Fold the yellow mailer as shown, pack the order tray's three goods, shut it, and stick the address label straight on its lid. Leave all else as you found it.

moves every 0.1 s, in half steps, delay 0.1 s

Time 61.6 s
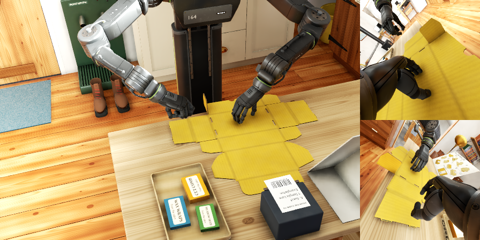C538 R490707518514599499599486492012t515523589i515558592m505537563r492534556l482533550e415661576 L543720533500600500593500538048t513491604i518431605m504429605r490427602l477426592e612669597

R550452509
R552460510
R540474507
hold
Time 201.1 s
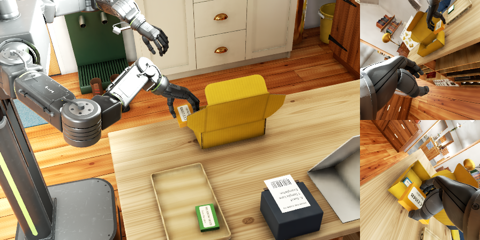C538 R497697514515598484597489523053t513507604i518572606m503573605r489573602l477569592e435650449 L468685591527596500425520563031t512483604i518440605m503439605r489439602l477438592e394658664

R618494532498498505500
R584494523499498503500
R544494512500498500500
hold
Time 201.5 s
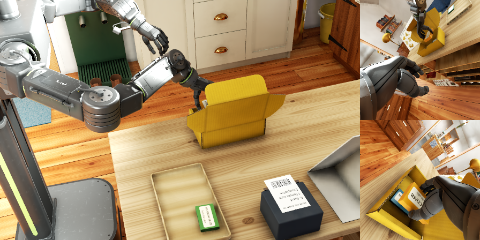C538 R514697520510598483597494524053t513507604i518572606m503573605r489573602l477569592e442650460 L468685591527596500425520563031t512483604i518440605m503439605r489439602l477438592e394658664

R503496497
hold
hold
R513532495498500505500e506506515
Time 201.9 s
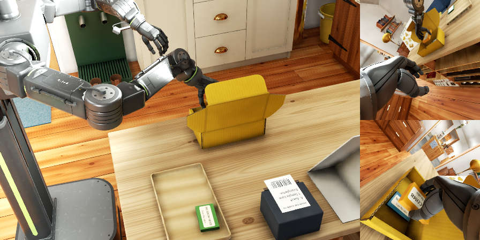C538 R516696519511598483597493524053t513507604i518572606m503573605r489573602l477569592e442650460 L468685591527596500425521563031t512483604i518440605m503439605r489439602l477438592e394658664

R524562490497498512500e512512528
R522584491497498512500
R512586493
R503572497
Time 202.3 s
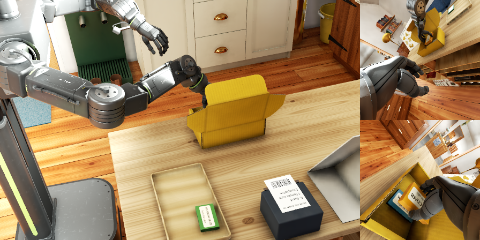C538 R519707518505598482597499525053t513507604i518572606m503573605r489573602l477569592e444654464 L468685591527596500425520563031t512483604i518440605m503439605r489439602l477438592e393658664

R499552498
R497530499
hold
hold
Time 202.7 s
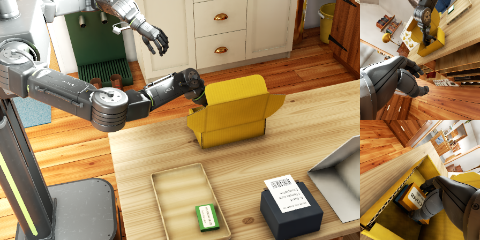C538 R519715518505598481597500525053t513507604i518572606m503573605r489573602l477569592e444657465 L468685591527596500425521563031t512483604i518440605m503439605r489439602l477438592e393658665

hold
hold
Rt500515499i499492500m501495500r500498500
Rt500505500i500497500m500498500r500499500
Rt500499500i500501500m500501500r500501500l500501500
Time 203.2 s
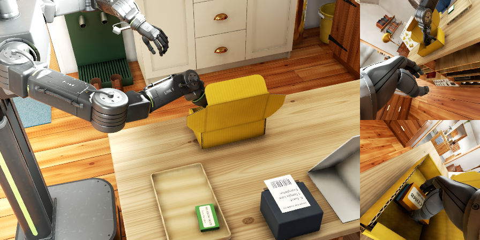C538 R519716518505598481597500525053t513507604i518573606m503573606r489573602l477569592e443657465 L468685591527596500425521563031t512483604i518440605m503439605r489439602l477438592e393658665

Rt500499500r500502500l500502500
Rt500499500i500502500m500502500r500502500l500503500
Rt500498500i500503500m500503500r500503500l500503500
Rt500494500i500505500m500505500r500505500l500506500
Rt500495500m500503500r500504500l500507498
Rt500497500i500501500
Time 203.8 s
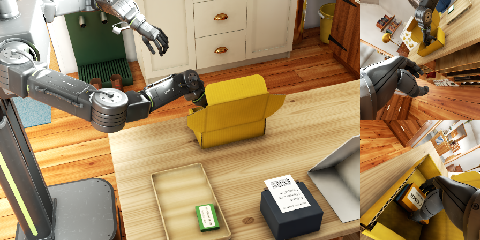C538 R519716518505598481597500525064t513501605i518578606m503578606r489578602l477576591e443657465 L468685591527596500425521563031t512483604i518440605m503439605r489439602l477438592e393658664

Rl500503499
hold
hold
R493452503501500497500t500505500i500497500m500496500r500496500l500495502
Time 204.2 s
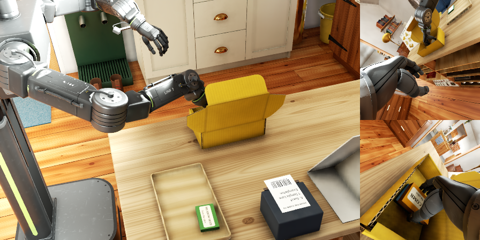C538 R519716518505598481597500525066t513499604i518578606m503578606r489579602l477580590e443657465 L468685591527596500425521563031t512483604i518440605m503439605r489439602l477438592e393658664

R482410503502502495500
R454392498502502488500t500505500i500497500m500496500r500496500
R423404492504502483500i499500500m500499500r500497500
R392436481504502483500t500508500i500497500m500498499e456474423
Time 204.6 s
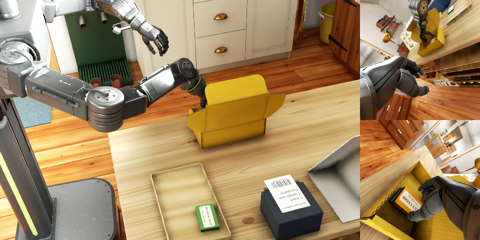C538 R513701518511598483597494524057t513505605i518575606m503574606r489575602l477575592e441652458 L468685591527596500425521563031t512483604i518440605m503439605r489439602l477438592e393658665

R375466471504502485500t500501500i500501500m500500499
R363488465503502488500t500507500i500496500m500497500
R361496459502502490500t500497500i500499500m500500501
R366500446502502490500
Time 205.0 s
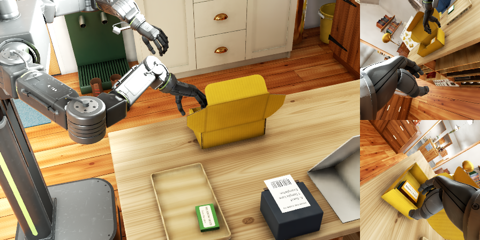C538 R492696512520597485596484523050t513510605i518573606m503572605r489574602l477575592e430650444 L468685591527596500425521563031t512483604i518440605m503439605r489439602l477438592e394658664

R381502431501502493500m500501500
R418506405501502497500
R459508383
R494510368500502504500
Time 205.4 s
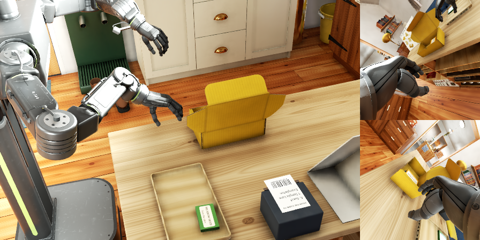C538 R478697498523596485596480522054t513506605i518573606m503573605r489574602l477575592e413648431 L467685591527596500425521563031t512483604i518440605m503439605r489439602l477438592e394658664

R513510362
R521508361498500505500
R523508360498500505500
R525508361498500505500
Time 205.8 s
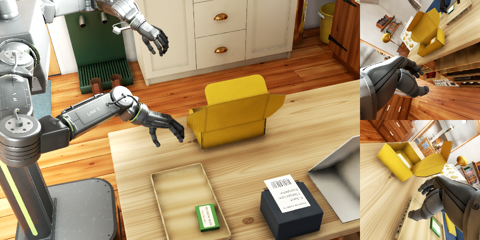C538 R481699475520597485596484522054t513506605i518573606m503573605r489574602l477575592e397643423 L468685591527596500425521563031t512483604i518440605m503439605r489439602l477438592e394658664

R529510364498502505500
R539514366499504507500
R549518370498504510500
R563522377497506512500
